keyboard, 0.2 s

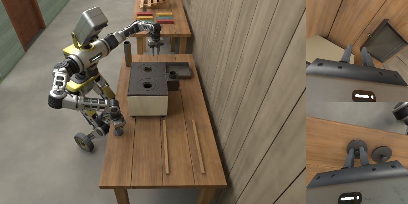R -223 1041 868, 0 100 0, -39 0 92, 17. L 16 863 1482, 0 100 0, 92 0 38, 30. Base. Camera 1065, 0 68 73, 100 1 0

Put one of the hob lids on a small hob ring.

R> d3 r20 w3 x17
